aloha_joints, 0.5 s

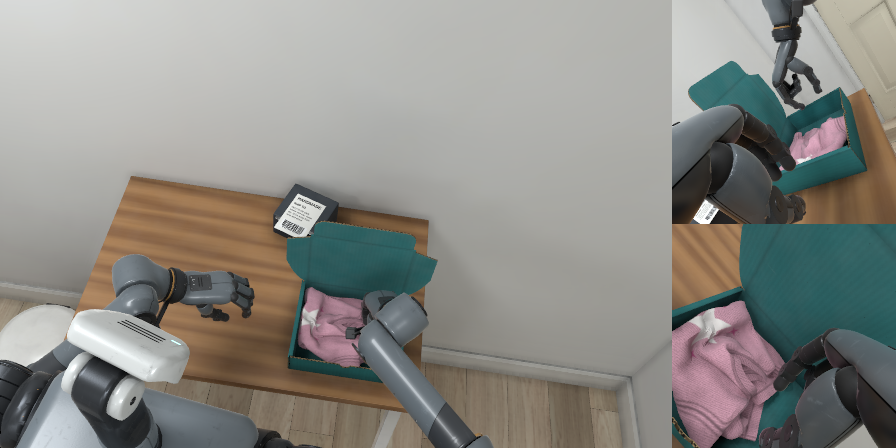R joints 8 78 -25 132 53 -59 34, 483 -257 111, -10 -4 -99, 93 35 -10, 23, tips 17 19 124, 26 72 125, 6 44 75, -13 40 66. L joints 1 29 -27 141 44 -68 -12, 420 15 152, 15 -31 -94, -44 83 -34, 25, tips 17 -26 124, 25 -67 125, 6 -68 125, -14 -68 121. Torso joints 638. Base. Camera -161 -246 1323, 59 8 -81, 24 -97 8
[0.018, 0.500, -0.472, 2.462, 0.769, -1.186, -0.207, 0.26, 0.017, -0.026, 0.124, 0.025, -0.067, 0.125, 0.006, -0.068, 0.125, -0.014, -0.068, 0.121, 0.144, 1.367, -0.443, 2.312, 0.923, -1.023, 0.594, 0.24, 0.017, 0.019, 0.124, 0.026, 0.072, 0.125, 0.006, 0.044, 0.075, -0.013, 0.040, 0.066, 0.638, 0.000, 0.000, 0.000]

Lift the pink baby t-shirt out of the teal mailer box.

[0.018, 0.500, -0.473, 2.462, 0.769, -1.186, -0.207, 0.26, 0.017, -0.026, 0.124, 0.026, -0.068, 0.124, 0.006, -0.067, 0.124, -0.014, -0.067, 0.121, 0.062, 1.279, -0.500, 2.336, 0.627, -1.088, 0.875, 0.24, 0.017, 0.019, 0.123, 0.026, 0.074, 0.125, 0.006, 0.044, 0.076, -0.013, 0.040, 0.067, 0.638, 0.000, 0.000, 0.000]
